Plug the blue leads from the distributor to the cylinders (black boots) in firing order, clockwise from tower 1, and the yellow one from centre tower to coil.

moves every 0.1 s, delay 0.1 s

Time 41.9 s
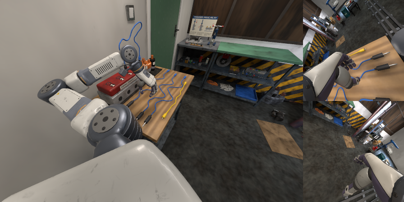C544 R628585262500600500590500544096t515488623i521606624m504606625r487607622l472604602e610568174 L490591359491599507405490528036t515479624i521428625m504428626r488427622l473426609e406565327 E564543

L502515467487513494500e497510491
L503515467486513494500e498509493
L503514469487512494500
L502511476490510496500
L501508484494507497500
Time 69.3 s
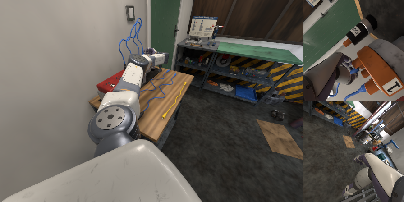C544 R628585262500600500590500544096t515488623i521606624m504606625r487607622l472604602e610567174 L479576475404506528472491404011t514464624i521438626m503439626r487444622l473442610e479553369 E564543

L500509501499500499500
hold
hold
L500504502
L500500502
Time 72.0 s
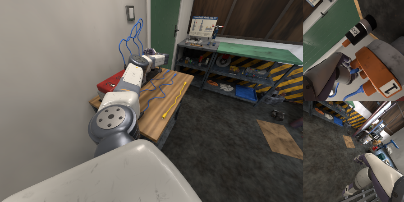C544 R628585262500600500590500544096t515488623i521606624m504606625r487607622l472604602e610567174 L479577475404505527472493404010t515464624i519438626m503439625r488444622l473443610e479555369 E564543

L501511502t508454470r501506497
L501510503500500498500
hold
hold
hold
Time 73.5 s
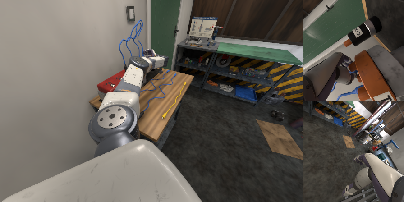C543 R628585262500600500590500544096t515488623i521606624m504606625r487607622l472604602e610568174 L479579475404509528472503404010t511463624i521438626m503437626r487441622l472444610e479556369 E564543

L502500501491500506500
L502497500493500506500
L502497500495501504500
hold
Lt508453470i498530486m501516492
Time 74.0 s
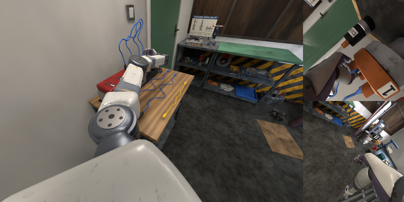C544 R628585262500600500590500544096t515488623i521606624m504606625r487607622l472604602e610567173 L479578474404504527472490404010t515463624i522438626m503439626r488444622l472444610e479554368 E564543

L501498500
Lt507454471i498529486
L501499500t504465482i499521491m501510495r500500499l500496500
L501500500t501492496i500504497m501498498r500495500l500488500
Lt500513500i500492499m500490499r499484501l500484500
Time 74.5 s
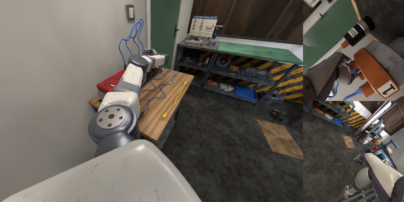C544 R628585262500600500590500544096t515488623i521606624m504606625r487607622l472604602e610567173 L479578474404504527472490404011t515464624i520437626m503438625r487442621l472440610e479555368 E564543

L501500500500500499500t500516501i501491500m501489500r500485500
L501500500t500517501i501491501m501491501l501492499
L501500500500500500500t500507500i501496500m501497500
L509498497t500501500r500499500l500498500
L519496494i500501500
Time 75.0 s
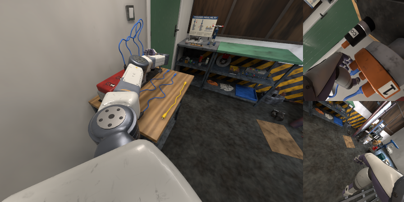C544 R628585262500600500590500544096t515488623i521606624m504606625r487607622l472604602e610567173 L481578474404504527472490404037t515480624i521427625m504428625r487427621l473426609e480554368 E564543

L526494490499501499500
Re500500499 L526494485497502499500t500499500e499490500
L523497475494505497500e479485500
L520500464490507495500e463488499
L520501457487509494500
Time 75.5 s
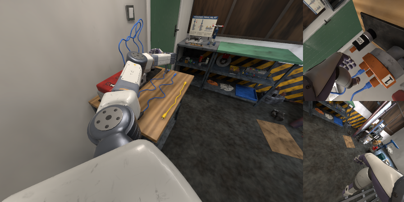C544 R628585262500600500590500544096t515488623i521606624m504606625r487607622l472604602e610567173 L494576463406511534465483408036t515479624i521428626m504428625r487427621l472425609e474550368 E564543

L521500454486511494500
L522500453485511494500
L522501453485511493500
L522501453485511493500
L522501453485511493500
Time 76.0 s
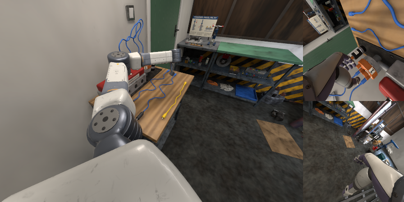C544 R628585262500600500590500544096t515488623i521606624m504606625r487607622l472604602e610567173 L506577439418532547444467424036t515479624i521428626m504428625r487427621l472425609e458550366 E564543

L522501454485510494500
L522501454485510494500
L521501455485510493500
L520502455485511493500
L518502456485511493500
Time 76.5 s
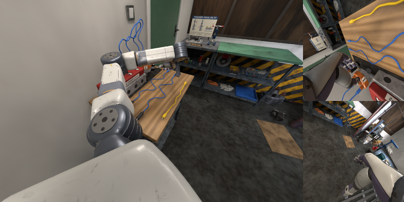C544 R628585262500600500590500544096t515488623i521606624m504606625r487607622l472604602e610567173 L518579415432553551427457447036t515479624i521428626m504428625r487427621l472425609e453550365 E564543

L516503459485511493500
L512504461485511493500
L509505463485511493500
L506506464485511493500
L504507466485511494500
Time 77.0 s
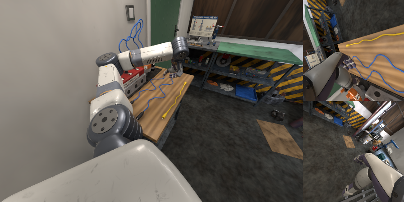C544 R628585262500600500590500544096t515488623i521606624m504606625r487607622l472604602e610567173 L524582395450573547413457475036t515479624i521428626m504428625r487427621l472425609e448551363 E564543

L502508468485511494500
L500508469484511493500
L498508470484511493500
L496509472485511493500
Re500499500 L494510473485511493500e481512491
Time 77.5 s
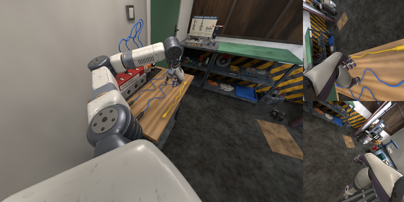C544 R628585262500600500590500544096t515488623i521606624m504606625r487607622l472604602e610567173 L525586378468589533406465505036t515479624i521428626m504428625r487427621l472425609e439553359 E564543

L493510474485511493500
L492510475485511493500
L491511476486511494500
L490511476486511494500
L490512475485511494500
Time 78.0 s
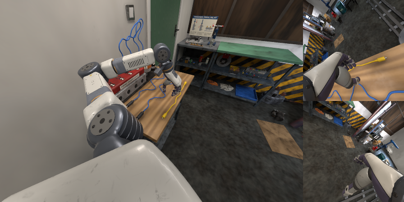C544 R628585262500600500590500544096t515488623i521606624m504606625r487607622l472604602e610567173 L521592364485598514407481531036t515479624i521428626m504428625r487427621l472425609e430559354 E564543

L490512476485511494500e484511488
L491512477485511494500e486511489
L491512477485511493500e490510490
L491512477486511494500
L492509480488509495500
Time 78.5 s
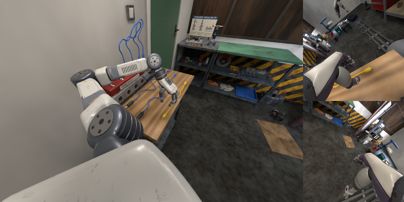C544 R628585262500600500590500544096t515488623i521606624m504606625r487607622l472604602e610567173 L517598350497599490414502552036t515479624i521428626m504428625r487427621l472425609e423564348 E564543

L494507485491507496500
L497504492495504498500
L499502497498501499500
hold
hold
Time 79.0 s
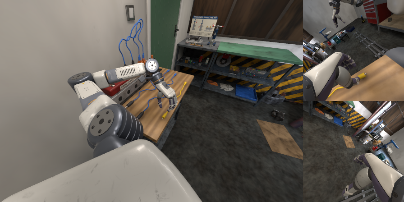C544 R628585262500600500590500544096t515488623i521606624m504606625r487607622l472604602e610567173 L516600346500598481418511556036t515479624i521428626m504428625r487427621l472425609e421565346 E564543

L500509499503500501500i500501500r500503500l500503500
L500519497505500501500t500492499i500505499m500501500
L500525496506500501500t500497500i500502500m500503500l500502500
L501524496507500501500t501490498i500505499
L500521498t500502500i500499500e498502498
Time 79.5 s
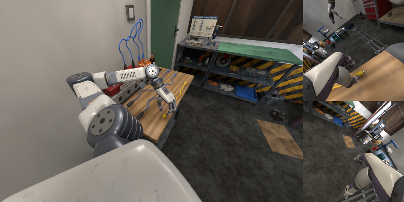C544 R628585262500600500590500544096t515488623i521606624m504606625r487607622l472604602e610567173 L516609345498599490418504557027t515473624i521432625m504430625r487430621l472428609e420564345 E564543

Re499505501 L500517499502500500500
L500514500t499505501
L500513499
L500508499
hold
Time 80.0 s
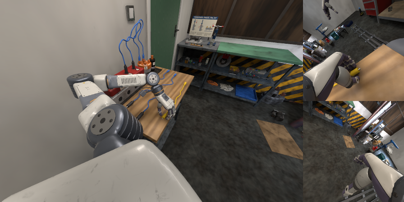C544 R628586262500600500590500544096t515488623i521606624m504606625r487607622l472604602e610569174 L516617344498600492418503557030t515476624i521431625m504431625r487430621l472428609e420565345 E564543

Lt500495500i500504500m500504500r500504500l500505500
hold
Li500504500m500504500r500504500l500505500
Lt500495500i500504500m500504500r500504500l500506500
Lt500495500i500504500m500504500r500504500l500506500
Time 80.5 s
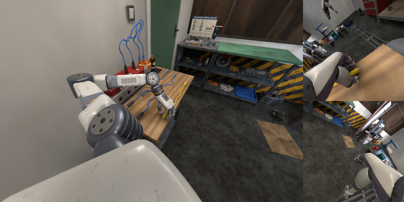C544 R628586262500600500590500544096t515488623i521606624m504606625r487607622l472604602e610569174 L516616344498600492418503557023t515474624i521435625m504436625r487435621l472435609e420565345 E564543

Lt500495500i500504500m500504500r500504500l500506500
Lt500494499i500504500m500504500r500504500l500506500
L500503500t500494499i500504500m500504500r500504500l500506500
Lt500494500i500504500m500504500r500504500l500506500
Lt500493498i500502499m500501499r500504500l500500499
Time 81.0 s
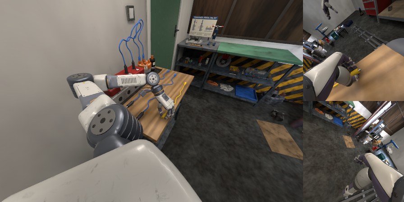C544 R628586262500600500590500544096t515488623i521606624m504606625r487607622l472604602e610569174 L516616344498600492418503557015t515471625i521440626m504441625r487442621l472444610e420565346 E564543

Lt502481494i499508497m500503498l500498500
Lt503470487i499514494m500506496
Lt503469486i499516493m500509496
Lt503470487i499517493m500510496r500502500l500501500
Li499518493r501504498
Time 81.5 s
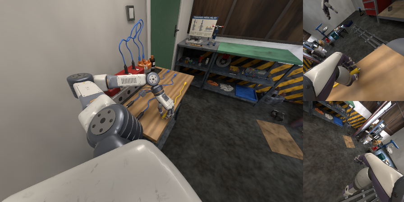C544 R628586262500600500590500544096t515488623i521606624m504606625r487607622l472604602e610569174 L516617344498600492418503557012t515467623i521440625m504440625r487444622l472443610e420565345 E564543

Lr501505498
Lt503470487l500501500
hold
L500495501
L500484501
L500474501501500500500e499505499
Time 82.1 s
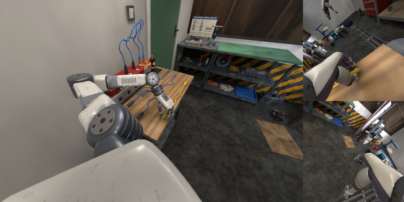C544 R628586262500600500590500544096t515488623i521606624m504606625r487607622l472604602e610569173 L516615344498600491418503557012t516467624i522440625m504440625r488445621l472444609e420565345 E564543

L499468503503500501500
L498469510507499502500
L498473518512499504500
L497480524515499505500
L496485527517499506500
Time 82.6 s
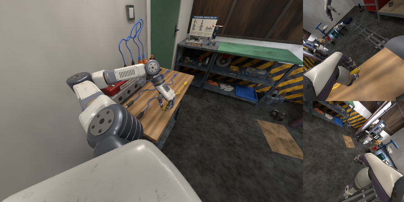C544 R628585262500600500590500544096t515488623i521606624m504606625r487607622l472604602e610568174 L515600350494600504417493556012t516467624i522440625m504440625r488445621l472444609e422564347 E564543

L496489528518499506500
L496490528518499506500
L496490528518499506500
L496490528518499506500
L496490528519499506500e509498506
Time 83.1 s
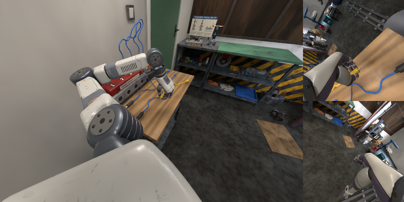C544 R628585262500600500590500544096t515488623i521606624m504606625r487607622l472604602e610568174 L512594366483592535418467548012t516467624i522440625m504440625r488445621l472444609e425560350 E564543

L496490528519499506500
L496491528518499506500
L496491528518499506500
L496491528519499506500
L496491528519499506500
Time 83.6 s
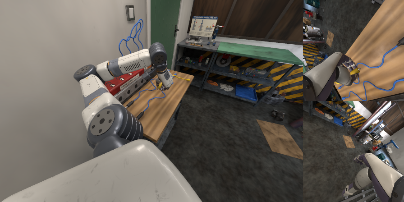C544 R628585262500600500590500544096t515488623i521606624m504606625r487607622l472604602e610568174 L509588382473573562423445531012t516467624i522440625m504440625r488445621l472444609e428559352 E564543

L496491528518499506500
L496491529518499506500
L496492529518499506500
L496492529519499505500
L495492528519499505500
